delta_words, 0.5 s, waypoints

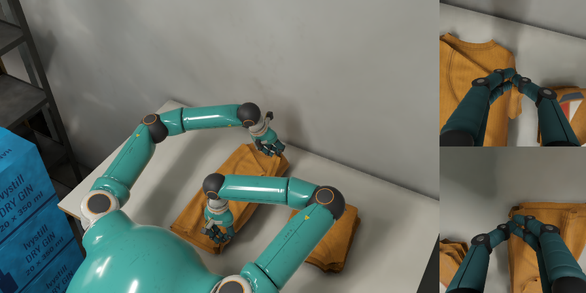R -54 1256 895, 3 100 -1, -87 3 50, 0, tips 0 -2 145, 12 9 147, -12 6 146. L 130 1201 1200, 38 90 20, 83 -24 -50, 0, tips 0 7 146, 12 -5 148, -12 -5 146. Camera 1327, -3 70 72, 100 5 0

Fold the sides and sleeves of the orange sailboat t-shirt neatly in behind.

R left 15 down 4 away 9 tipnear 2 ccw 1 tipright 3t500530480i500474487m500477488 L left 37 down 11 away 21 tipnear 4 ccw 3 tipright 3t500468478i500529483m500521488
